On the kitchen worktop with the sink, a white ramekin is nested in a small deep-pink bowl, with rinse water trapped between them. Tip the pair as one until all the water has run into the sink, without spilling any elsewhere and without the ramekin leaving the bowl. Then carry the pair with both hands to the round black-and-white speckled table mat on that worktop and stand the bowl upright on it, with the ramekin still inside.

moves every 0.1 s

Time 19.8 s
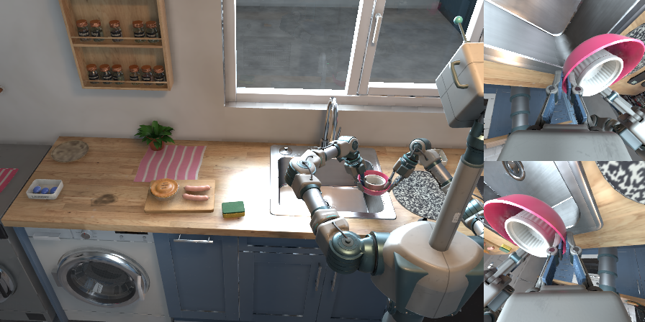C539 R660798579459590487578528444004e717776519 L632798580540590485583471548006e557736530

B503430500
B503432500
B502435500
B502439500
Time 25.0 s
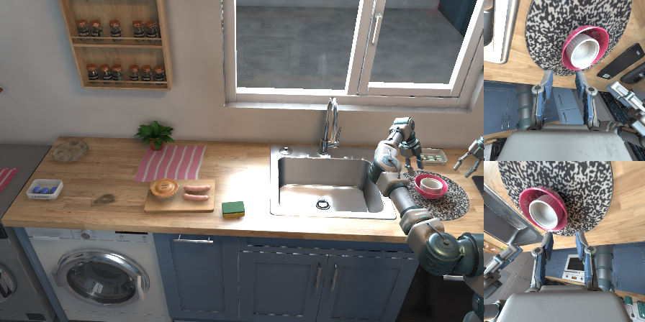C539 R734784591459590488578528444040e778756523 L685784593540590485583471548040e625732530

R500498498
hold
hold
R501498497
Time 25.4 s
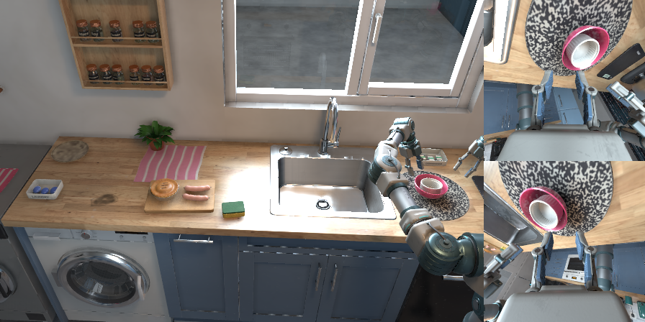C539 R734784591459590488578528444040e778756523 L685784593540590485583471548040e625732530

R501497496e496502501
hold
R500499497
hold
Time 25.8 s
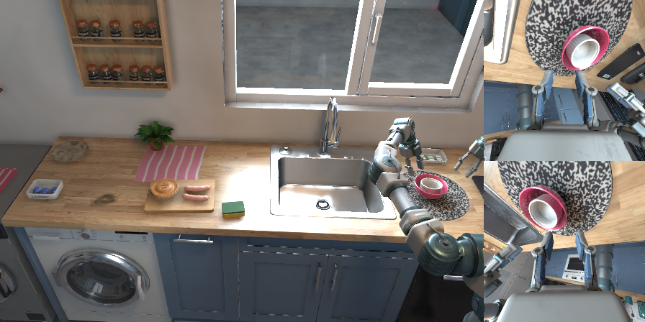C539 R734783591459590488578528444040e779757523 L685784593540590485583471548040e625733530

hold
hold
hold
hold
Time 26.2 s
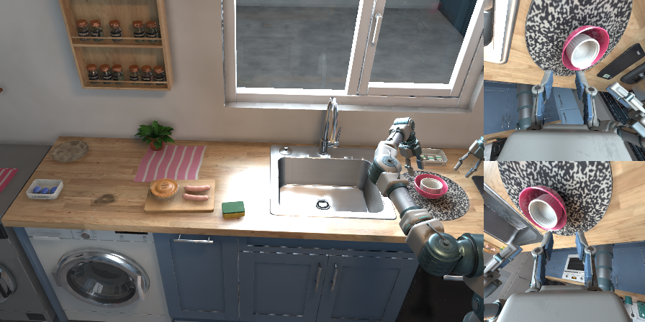C539 R734783591459590488578528444040e779757523 L685784593540590485583471548040e625733530

hold
hold
hold
hold
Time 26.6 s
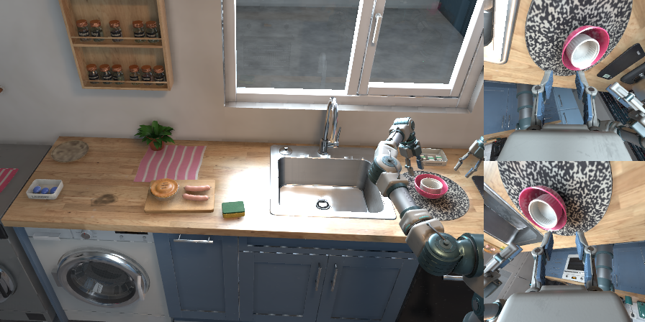C539 R734783591459590488578528444040e779757523 L685784593540590485583471548040e625733530

hold
hold
hold
hold
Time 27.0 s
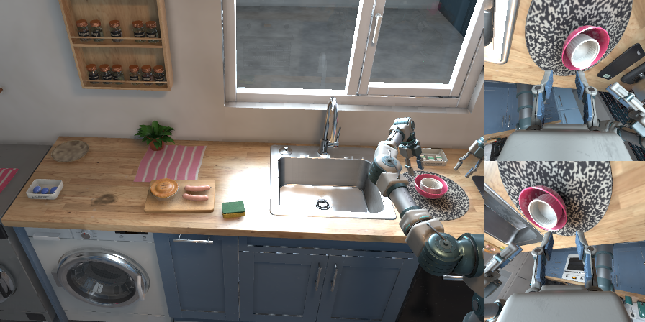C539 R734783591459590488578528444040e779757523 L685784593540590485583471548040e625733530

hold
hold
hold
hold
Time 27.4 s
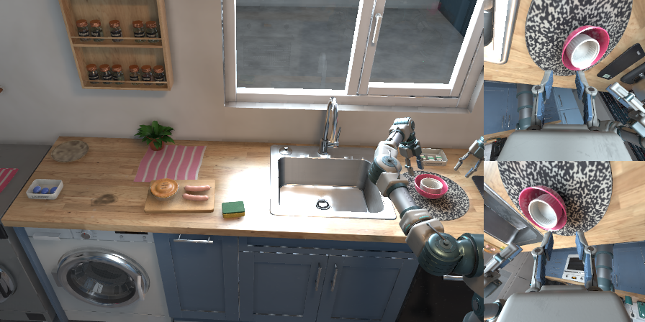C539 R734783591459590488578528444040e779757523 L685784593540590485583471548040e625733530

done
